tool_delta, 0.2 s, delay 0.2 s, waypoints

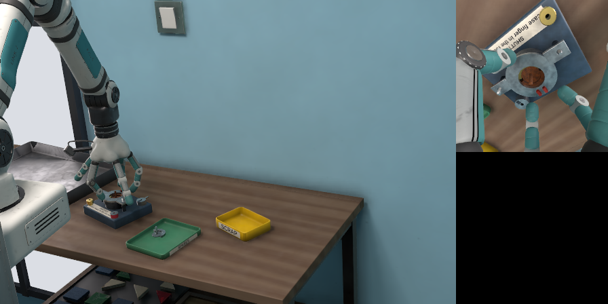R -349 781 1704, 0 100 0, 73 0 69, 67, tips 0 -42 147, 113 -37 129, 24 34 146, -24 34 147, -112 -36 129. Camera 852, -3 38 92, 100 8 0

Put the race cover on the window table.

R500500506499500499482t500510500i500499500m494492500r506491500l500500500
